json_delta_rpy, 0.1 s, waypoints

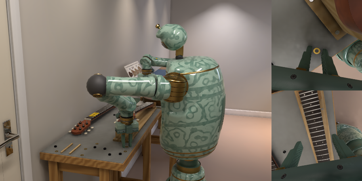R 339 -470 162, 0 0 -100, -100 1 0, 70. L 305 117 12, 1 -1 -100, -83 -56 0, 23. Base. Camera -90 1447 606, 25 -94 -22, -97 -26 1

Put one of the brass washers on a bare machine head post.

{"right": {"position": {"x": 0.0, "y": -0.3, "z": -0.5}, "rotation": {"roll": 0.3, "pitch": 0.1, "yaw": 0.0}}, "left": {"position": {"x": 0.3, "y": -0.4, "z": 7.6}, "rotation": {"roll": 0.0, "pitch": -0.2, "yaw": 0.0}, "grip": 0.00}, "base": {"forward": 0.3, "left": -0.1, "turn_left": 0.0}}
